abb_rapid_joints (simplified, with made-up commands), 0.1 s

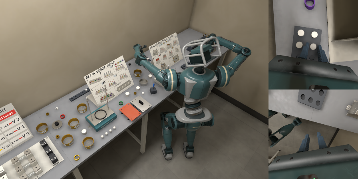R joints 119 55 -96 110 112 -101 -9, 400 -238 1005, 0 0 -100, 91 -42 0, 27. L joints 100 40 -121 49 -41 67 107, 628 326 848, 18 -43 -88, -93 -38 -1, 29. Torso joints 283. Base. Camera -1059 616 2094, 70 -7 -71, -10 -99 0
T_ROB_R: MoveAbsJ [119.0,54.7,-96.5,109.9,111.6,-100.7,-8.8], v10, fine, tool0;
T_ROB_R: g_MoveTo 27.0;
T_ROB_L: MoveAbsJ [99.9,40.3,-120.7,48.6,-40.9,66.6,107.3], v10, fine, tool0;
T_ROB_L: g_MoveTo 28.6;
Set_torso [283.2];
Set_base [0.0,0.0,0.0];

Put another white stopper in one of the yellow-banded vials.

T_ROB_L: g_MoveTo 13.6;
